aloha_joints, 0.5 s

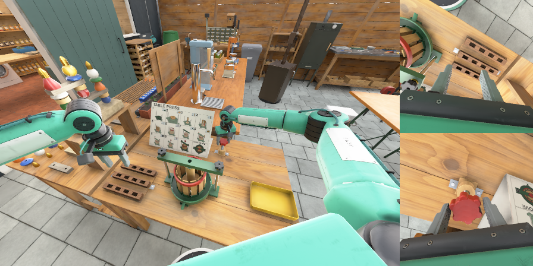R joints 82 43 -99 82 -94 74 40, 661 -296 104, 0 0 -100, 0 100 0, 60. L joints 89 50 -81 121 93 -97 -120, 483 200 293, 1 0 -100, 20 98 0, 51. Torso joints 681. Base. Camera 137 -20 699, 72 -17 -67, -23 -97 0
[1.545, 0.871, -1.417, 2.121, 1.619, -1.688, -2.088, 0.47, 1.428, 0.756, -1.730, 1.437, -1.644, 1.300, 0.699, 0.54, 0.681, 0.000, 0.000, 0.000]

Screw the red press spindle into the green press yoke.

[1.544, 0.872, -1.417, 2.123, 1.617, -1.687, -2.087, 0.47, 1.471, 0.764, -1.746, 1.457, -1.618, 1.318, 0.700, 0.35, 0.682, 0.000, 0.000, 0.000]
